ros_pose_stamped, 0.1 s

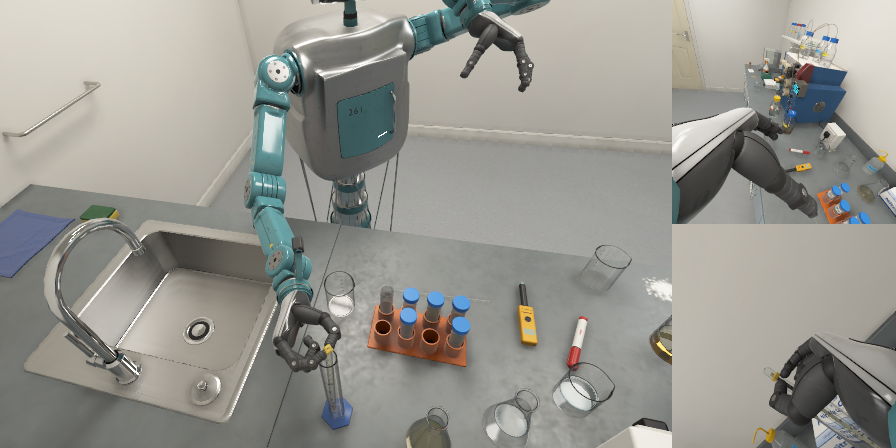R 733 -478 282, 93 35 12, 36 -93 0, 1, tips 18 34 106, 19 56 108, 6 44 67. L 488 66 460, 49 -61 -62, -70 -70 14, 96, tips 15 12 123, 21 -106 124, 4 -106 125. Camera 963 -568 799, -63 32 -71, 51 86 -7
right_pose: {position: {x: 0.7331, y: -0.4783, z: 0.2824}, orientation: {x: -0.651, y: -0.120, z: -0.737, w: 0.136}}
right_gripper: {position: 0.0007}
right_thumb: {thumb_x: 0.0178, thumb_y: 0.0343, thumb_z: 0.1063}
right_index: {index_x: 0.0187, index_y: 0.0557, index_z: 0.1078}
right_middle: {middle_x: 0.0065, middle_y: 0.0444, middle_z: 0.0674}
left_pose: {position: {x: 0.4877, y: 0.0661, z: 0.4598}, orientation: {x: 0.843, y: -0.315, z: 0.375, w: 0.223}}
left_gripper: {position: 0.0960}
left_thumb: {thumb_x: 0.0151, thumb_y: 0.0119, thumb_z: 0.1231}
left_index: {index_x: 0.0212, index_y: -0.1056, index_z: 0.1243}
left_middle: {middle_x: 0.0041, middle_y: -0.1061, middle_z: 0.1253}

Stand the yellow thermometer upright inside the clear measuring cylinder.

right_pose: {position: {x: 0.7337, y: -0.4781, z: 0.2815}, orientation: {x: -0.651, y: -0.119, z: -0.737, w: 0.137}}
right_gripper: {position: 0.0021}
right_thumb: {thumb_x: 0.0178, thumb_y: 0.0333, thumb_z: 0.1063}
right_index: {index_x: 0.0187, index_y: 0.0566, index_z: 0.1078}
right_middle: {middle_x: 0.0065, middle_y: 0.0444, middle_z: 0.0675}
left_pose: {position: {x: 0.4881, y: 0.0661, z: 0.4597}, orientation: {x: 0.843, y: -0.314, z: 0.375, w: 0.223}}
